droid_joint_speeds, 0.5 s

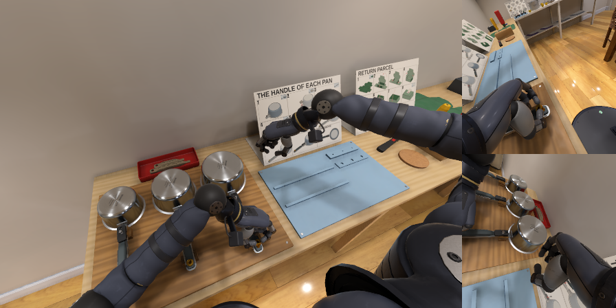R joints 77 81 -83 111 101 -50 -26, 474 -323 954, 1 0 -100, 65 76 0, 7, tips 17 31 107, 18 63 108, 7 44 74, -10 40 66, -22 39 59. L joints 33 -1 -64 99 57 -80 -9, 276 -180 840, -31 1 -95, 2 100 0, 5, tips 17 -32 107, 18 -59 109, 7 -45 63, -10 -43 56, -22 -42 51. Torso joints 690. Base. Head -23 46. Camera 125 -32 1403, 64 -27 -72, -39 -92 0

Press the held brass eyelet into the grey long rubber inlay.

[0.00, 0.00, 0.00, 0.00, 0.00, 0.00, 0.00, 0.92, 0.000, 0.000, 0.000, 0.000, 0.000, 0.000, 0.000, 0.000, 0.000, 0.000, 0.000, 0.000, 0.000, 0.000, 0.000, 0.00, 0.00, 0.01, -0.03, 0.01, 0.01, -0.02, 1.00, 0.000, 0.000, 0.000, 0.000, 0.000, 0.000, 0.000, 0.000, 0.000, 0.000, 0.000, 0.000, 0.000, 0.000, 0.000, 0.000, 0.000, 0.000, 0.000, 0.00, 0.00]
